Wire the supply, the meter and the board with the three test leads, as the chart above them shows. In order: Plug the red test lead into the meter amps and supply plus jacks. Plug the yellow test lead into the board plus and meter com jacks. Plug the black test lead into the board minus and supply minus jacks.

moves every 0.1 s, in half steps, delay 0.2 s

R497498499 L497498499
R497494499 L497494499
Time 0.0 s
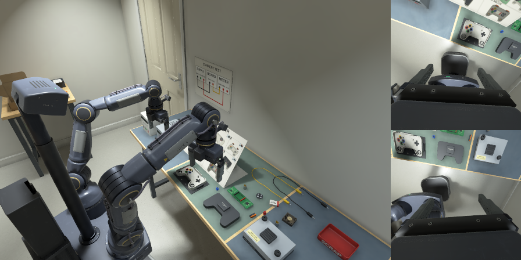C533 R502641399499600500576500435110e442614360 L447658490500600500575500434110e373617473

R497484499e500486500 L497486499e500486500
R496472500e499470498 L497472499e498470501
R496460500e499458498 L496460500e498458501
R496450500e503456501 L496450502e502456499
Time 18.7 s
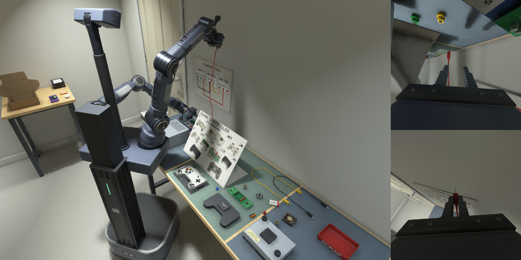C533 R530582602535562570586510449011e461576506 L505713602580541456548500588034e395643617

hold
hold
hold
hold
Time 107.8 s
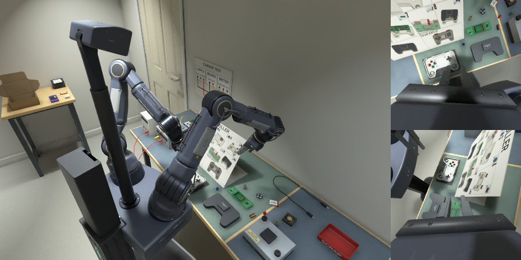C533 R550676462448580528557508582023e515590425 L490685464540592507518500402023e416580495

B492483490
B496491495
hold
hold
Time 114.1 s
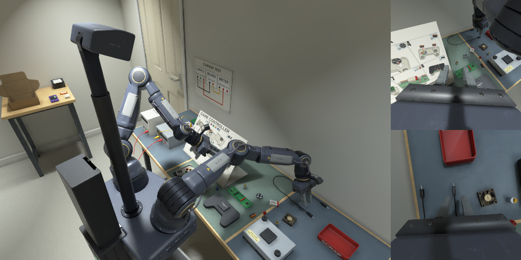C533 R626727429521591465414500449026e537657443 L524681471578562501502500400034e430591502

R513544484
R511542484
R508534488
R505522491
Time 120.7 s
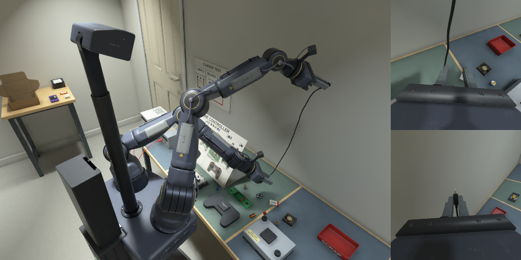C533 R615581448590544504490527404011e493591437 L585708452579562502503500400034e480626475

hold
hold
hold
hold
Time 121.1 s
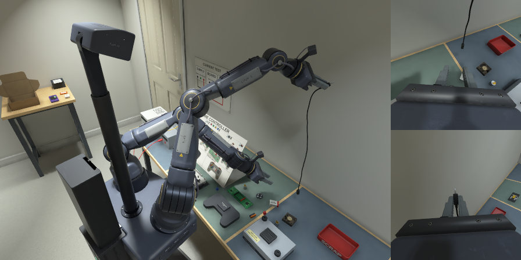C533 R615581448590544504490527404011e493591437 L585708452579562502503500400034e480626475

hold
hold
hold
hold
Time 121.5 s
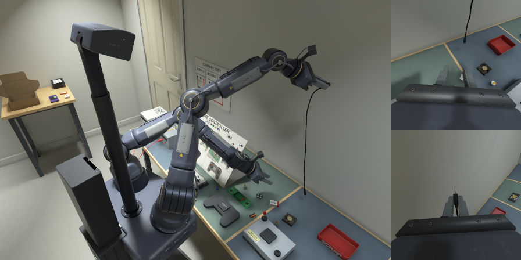C533 R615581448590544504490527404011e493591437 L585708452579562502503500400034e480626475

hold
hold
hold
hold
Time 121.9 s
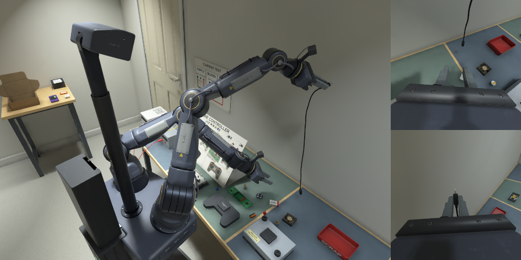C533 R615581448590544504490527404011e493591437 L585708452579562502503500400034e480626475

hold
hold
hold
hold
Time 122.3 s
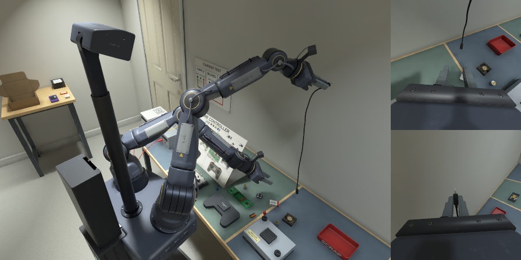C533 R615581448590544504490527404011e493591437 L585708452579562502503500400034e480626475

hold
hold
hold
hold
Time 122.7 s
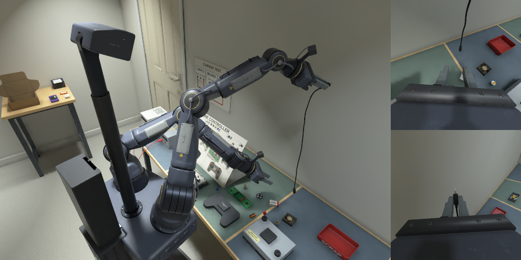C533 R615581448590544504490527404011e493591437 L585708452579562502503500400034e480626475

hold
hold
hold
hold
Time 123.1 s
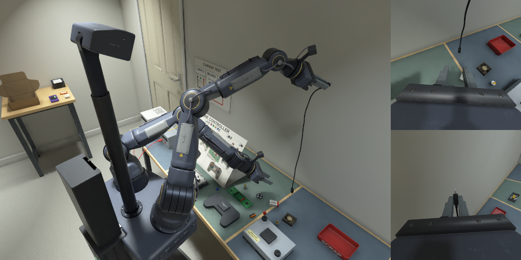C533 R615581448590544504490527404011e493591437 L585708452579562502503500400034e480626475

hold
hold
hold
hold
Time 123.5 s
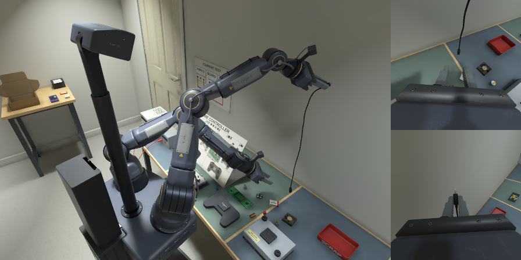C533 R615581448590544504490527404011e493591437 L585708452579562502503500400034e480626475

hold
hold
hold
hold
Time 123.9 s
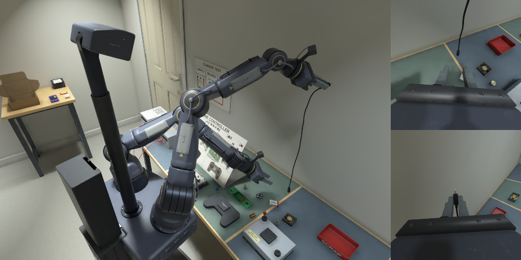C533 R615581448590544504490527404011e493591437 L585708452579562502503500400034e480626475

hold
hold
hold
hold
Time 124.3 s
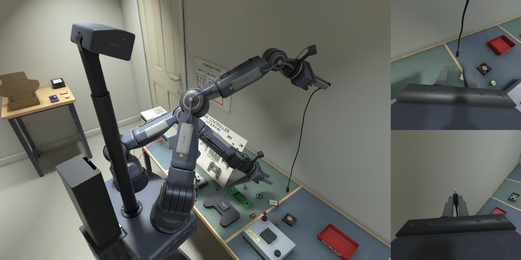C533 R615581448590544504490527404011e493591437 L585708452579562502503500400034e480626475

hold
hold
hold
hold
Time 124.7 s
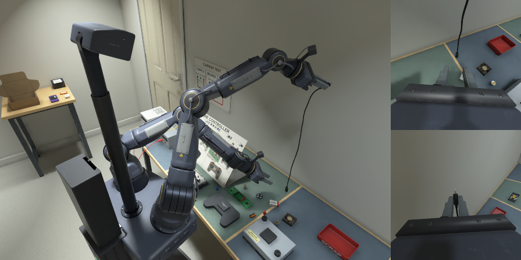C533 R615581448590544504490527404011e493591437 L585708452579562502503500400034e480626475

hold
hold
hold
hold
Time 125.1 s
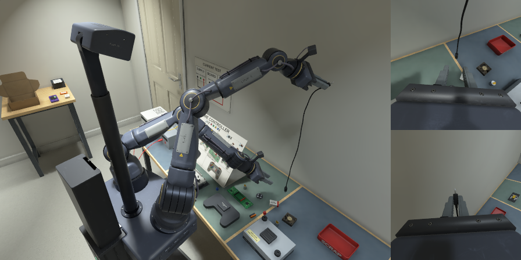C533 R615581448590544504490527404011e493591437 L585708452579562502503500400034e480626475

hold
hold
hold
hold
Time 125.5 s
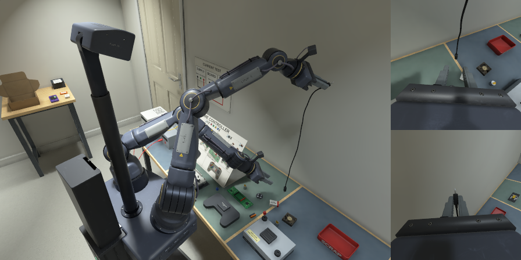C533 R615581448590544504490527404011e493591437 L585708452579562502503500400034e480626475

hold
hold
hold
hold
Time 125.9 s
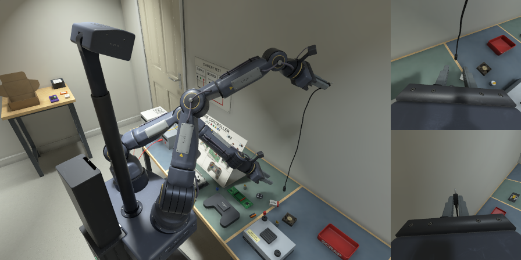C533 R615581448590544504490527404011e493591437 L585708452579562502503500400034e480626475

hold
hold
hold
hold
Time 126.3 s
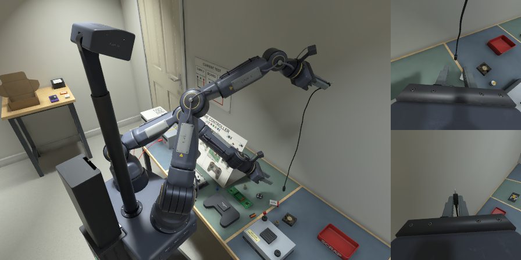C533 R615581448590544504490527404011e493591437 L585708452579562502503500400034e480626475

hold
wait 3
L504504500
L515514500499502498500
R496498500 L533532501
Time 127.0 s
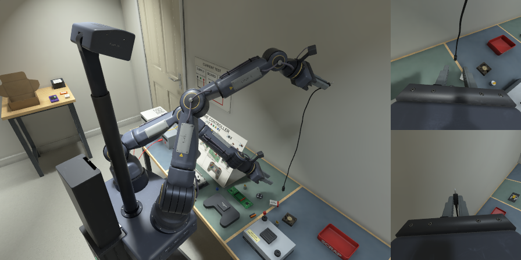C533 R615581448590544504490527404011e493591437 L586708452579562502503500400034e480626475

L550548505498502496500
L560554502498504496500
L559550501
L551538497501502497500
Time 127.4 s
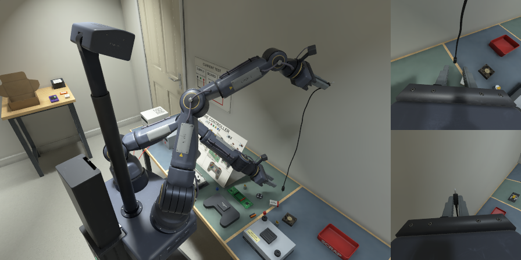C533 R615581448590544504490527404011e493591437 L594716452579561501501499400034e485640471

L538530501
L523516503
L510508502
hold
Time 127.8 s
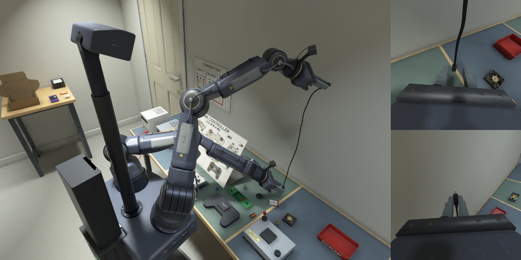C533 R615581448590544504490527404011e493591437 L604725452580560500500500400034e487658468

L497500499
hold
L497498499499500498466
hold
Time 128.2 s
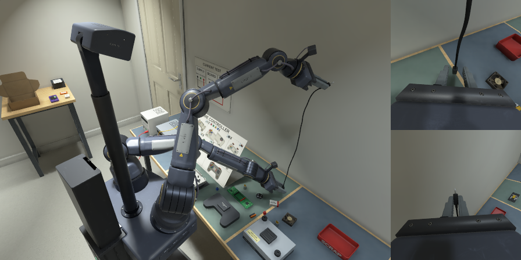C533 R615581448590544504490527404011e493591437 L605726452580560500500500400034e487660467

L496496500500500500500
hold
hold
L496498500
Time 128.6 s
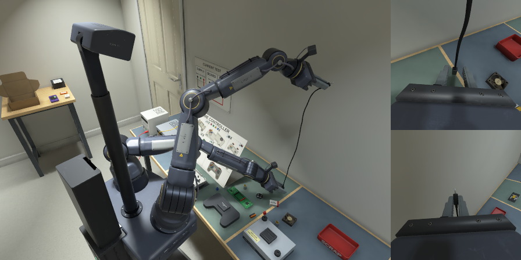C533 R615581448590544504490527404011e493591437 L605725452580560500500499400026e487660467

hold
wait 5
L496496500
hold
hold
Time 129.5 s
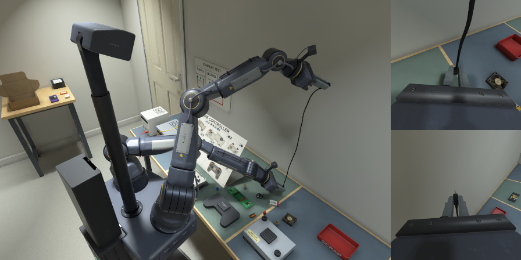C533 R615581448590544504490527404011e493591437 L605725452580560500500499400011e487660467

hold
R497498493 L496494500
R499498483498498501500 L496488500
R503498466497496503500 L496474500
R506498449498496505500 L493462499
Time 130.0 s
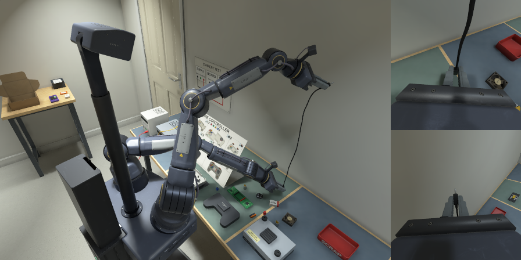C533 R615582447589545504491527404011e493591436 L605724453580560500500499400011e487659468

R506500434497494508500 L492450501
R500500430495490509500e514478457 L487442506500502500500
R488502433492486512500e506476454 L475428513500504500500
R475504441491484515500 L463414520501506502500
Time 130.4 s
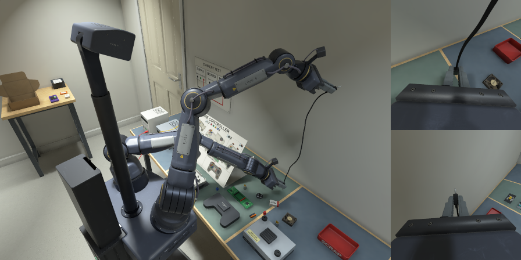C533 R617582436587549506493524403011e495586428 L605717453580560499500499400011e487650470

R462504447490480517500 L455404528499508503500
R454506448491478519500 L450398530499510503500
R452506449491476519500 L450396530501510502500e450432572
R451506447491476519500 L449394529501510502500e448444571
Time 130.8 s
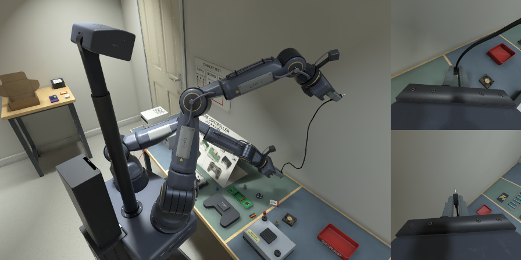C533 R612583423580559514504518402011e493579416 L598698458580560496495499400011e480631482

R453506446491474519500 L449398529500510500500
R451508447491474519500 L449396533498510501500
R449510457492474517500 L450404535499510503500
R446516471494476516500e489492465 L451414537501510502500
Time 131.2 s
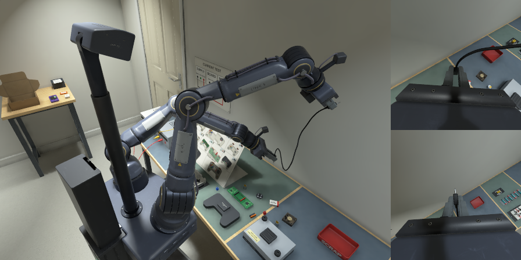C533 R601585411565572525523513403011e491575402 L586674465578561490487500401011e468618496

R438532498496478515500e475494487 L451436547500510500500
R431548526496478515500e457496506 L449454559500510500500
R424560550495478513500 L448474566500510500500
R421564560497480512500 L451484567500510500500
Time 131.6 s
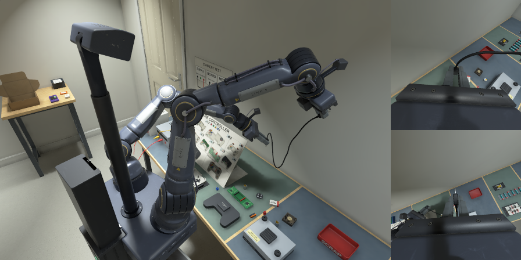C533 R591591408554578531536512408011e485573398 L577661473577562485481500402011e456614507

R419568564497480512500 L450488570500508500500
R420566563498480510500 L451488569500508500500e449526553
R420566563498480510500 L451488569500508500500
R422566562498480512500 L451490569498508501500
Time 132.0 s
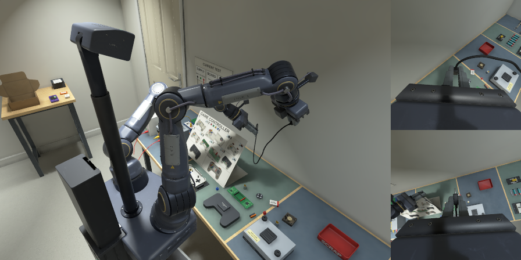C533 R572607423540584537550514415011e472574403 L566657490576562479474500404011e444617519

R422566562498478512500 L450488570500508500500
R420568563500478511500 L450488572500510500500
R420566563500480511500 L451488569500510500500
R420568563500480511500 L451490569500508500500
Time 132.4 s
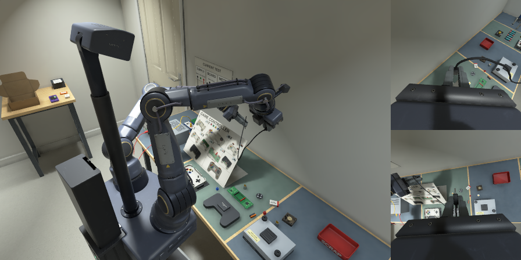C533 R556621437528587542562517423011e462575405 L555654505574562474467500405011e434622527

R422566562502478510500e472508506 L451488567500508500500e463528525
R421566560502478510500e477506503 L451488567500508500500
R430558554501482508500e485504500 L457490562500508500500
R437550547501484508500e490502498 L462490553500506500500
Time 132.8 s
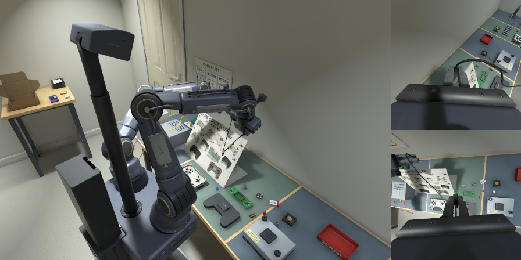C533 R542634449516588545570522432011e455577405 L546652518573562470462500407011e425628532

R457534532502488506500e497502499 L474492535500504500500
R475520517502492504500 L485496520
R489508505 L493498505
L497498499
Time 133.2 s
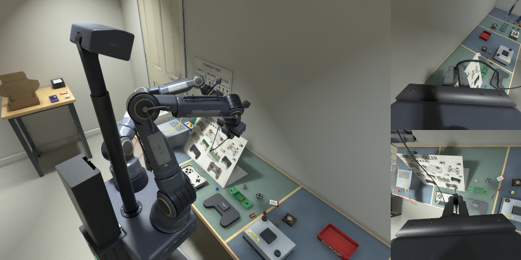C533 R530644458507588547576526440011e454577405 L539651529572561467458500409011e422630534

hold
hold
hold
hold
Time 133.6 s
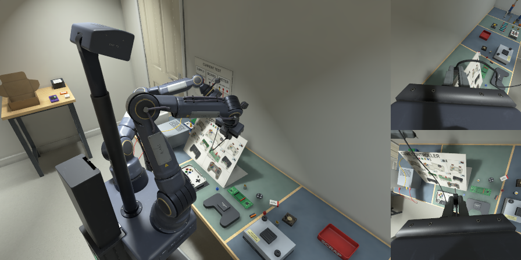C533 R530645459506588547576527441011e454577405 L539651529572562467458500409011e421630534

R500498496 L501498497
R502500495 L505500496
R502500495
hold
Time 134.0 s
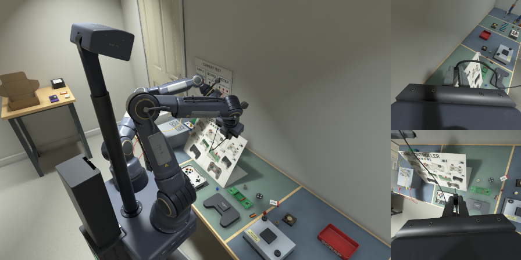C533 R530645459506588547576527441011e454577405 L539651529572562467458500409011e422630534

hold
hold
B500501500
B500505499
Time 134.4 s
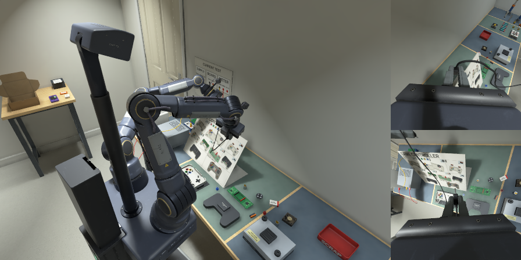C533 R530645458506588547576527441011e454577405 L539651529572562467458500409011e422630534

B499511497
B499518495
B499525494
L496498500 B498532492
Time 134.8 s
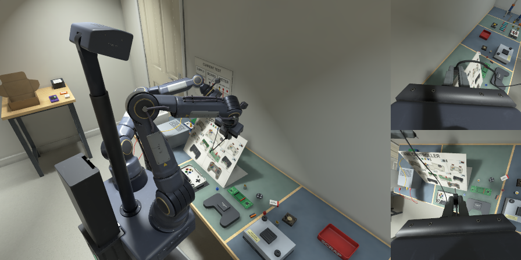C533 R528645460506588547575527440011e451577407 L538651531571562467458500409011e420630537

B498538491
B498543489
B498548488
B497553487
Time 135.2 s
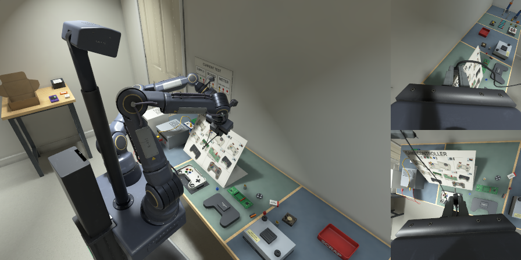C533 R517645468508588547574527438011e439577417 L529651538570562465455500411011e411630547

B497558486
B497563484
B497565484
B497568483
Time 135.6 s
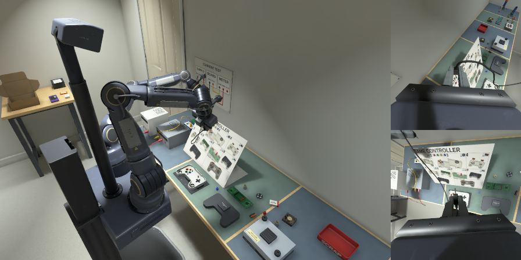C533 R501645480510588547571527435011e422577433 L516651550569562462452500412011e399630564

B497571483
B497574482
B497575481
B497573482
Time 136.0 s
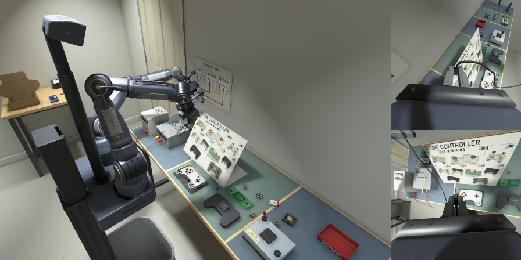C533 R480645499512588546567527431011e400577454 L499651568566562458447500416011e385630586

B497574482
B497574482
B497573482
B497570483
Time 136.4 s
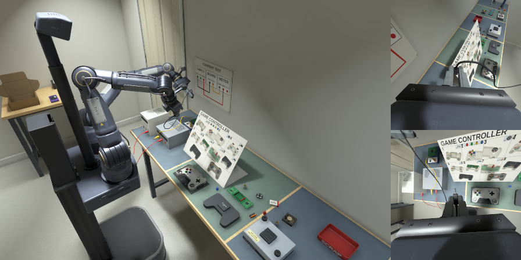C533 R464645515514588545564527428011e380577477 L486651583564562455443500418011e371630610

B497567483
B497564484
B497560485
B498556486
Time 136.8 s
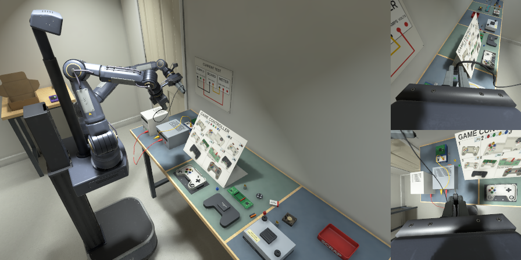C533 R448645534517588544560526425011e361577499 L473651600562562451439500421011e360630632

B498551487
B498546489
B498540490
B498535491
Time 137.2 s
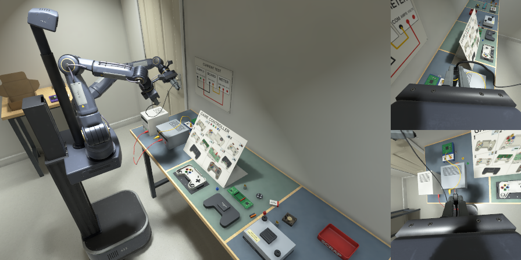C533 R436645548519588544557526422011e348577517 L464651614560562449436500424011e352630650

B498529493
B499522495
B499515496
B499509497
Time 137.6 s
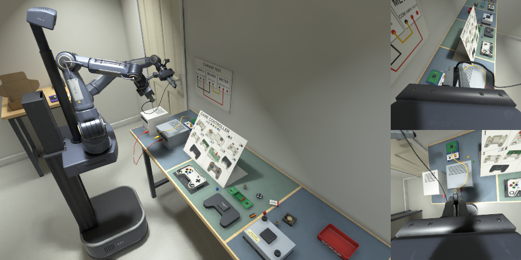C533 R429645556520588543555526421011e341577527 L458651621559562448434500425011e348630660

hold
hold
hold
hold
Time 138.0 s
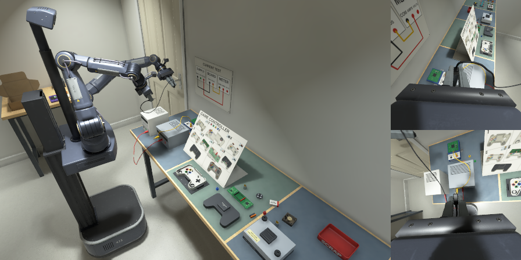C533 R428645557520588543555527421011e340577529 L458651622559562448433500425011e347630662

hold
hold
hold
hold
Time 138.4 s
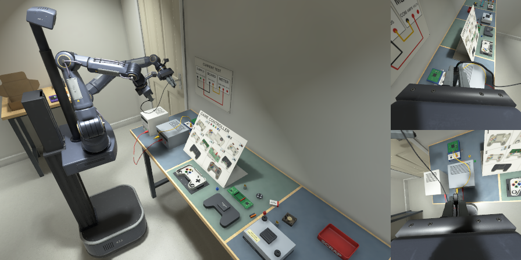C533 R428645557520588543555527421011e340577529 L458651622559562448433500425011e347630662

hold
R496504500 L500508500
R493510505 L502522506
R487524514 L508548514
R481538521 L511572521
R477548527 L515594529
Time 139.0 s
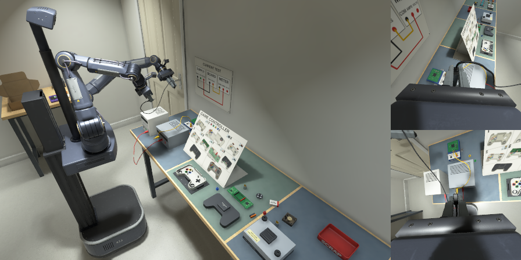C533 R427646558520588543555527421011e339577529 L458655623559562447433500425011e347633662

R474554531 L516606532
R472554532 L518606531e515574504
R471554530 L517606530
R474554531e501508522 L518606531
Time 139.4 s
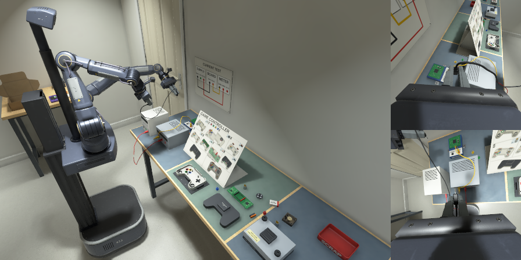C533 R423657565520588543555526421011e338579532 L462675630559562447433500426011e350646664

R474554531e504508524 L518606531499500498500
R475552528e503508523 L518602527
R476546526e506508519 L517590519
R480536520e505506517 L519574503
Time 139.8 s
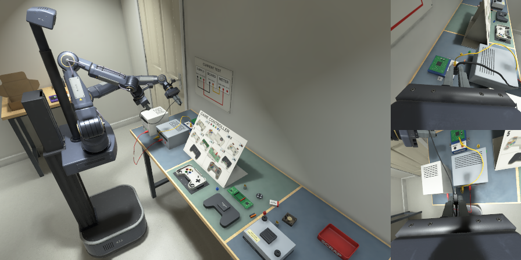C533 R417671573520588543555526421011e337580536 L467701637559561446433500426011e354661662

R485528515e506504515 L521556489
R488522512e507504512 L523542477
R491518508e505504511 L521532473
R490514507e504506509 L520530472
